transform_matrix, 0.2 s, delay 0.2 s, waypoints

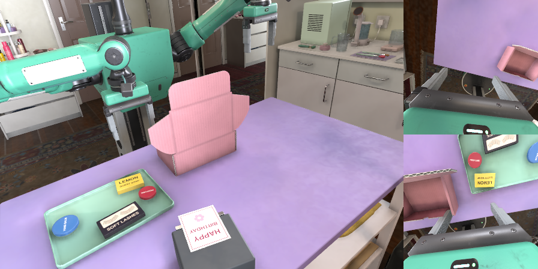R 513 -233 943, 0 1 -100, -13 -99 -1, 95. L 563 238 1084, 0 0 -100, 0 -100 0, 110. Base. Camera 1146 -479 1276, -69 52 -49, 64 77 -8
right matrix: 0.991 -0.132 0.002 0.513 -0.132 -0.991 0.008 -0.233 0.001 -0.008 -1.000 0.943; gripper: 0.095
left matrix: 1.000 -0.001 0.000 0.563 -0.001 -1.000 0.001 0.238 0.000 -0.001 -1.000 1.084; gripper: 0.110
base: 0.000 0.000 0.000

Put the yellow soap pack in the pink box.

right matrix: 0.966 -0.257 0.006 0.554 -0.257 -0.966 0.010 -0.293 0.003 -0.011 -1.000 0.893; gripper: 0.087
base: 0.000 0.001 0.000
